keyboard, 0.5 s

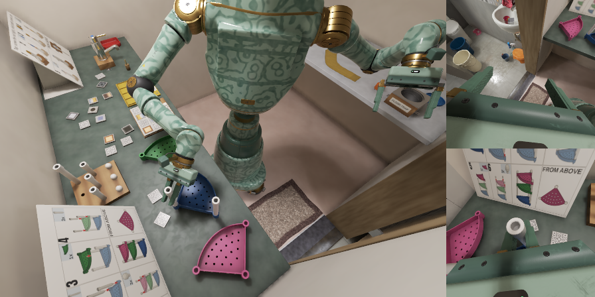R -160 632 225, -34 61 -72, -90 0 43, 16. L 536 415 424, -18 67 -72, -83 29 48, 110. Base. Camera 754, 2 83 56, 100 -3 0

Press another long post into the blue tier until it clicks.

R> a1 r11 z23
